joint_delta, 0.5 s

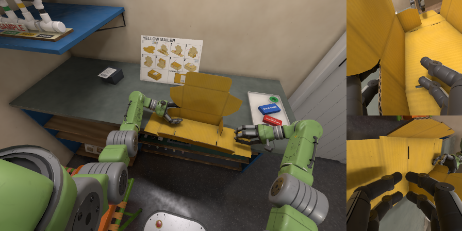R joints 25 9 64 18 106 -138 -50, 552 -202 851, 5 82 -57, 3 57 82, 4, tips 18 -10 147, 18 10 146, -18 11 147, -18 -10 147. L joints 15 32 21 32 110 -120 11, 629 103 840, 9 -94 -34, -94 4 -35, 50, tips 18 33 147, 18 -33 147, -18 -33 147, -18 33 147. Torso joints 621. Base. Head 14 50. Camera 107 18 1464, 62 16 -77, 24 -97 0

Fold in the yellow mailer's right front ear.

R592171736604572401440501t500501500i500500500m500500500r500500499 L499497493500497506487485t500500500i500506499m500500500r500511502 B500500500 E499500
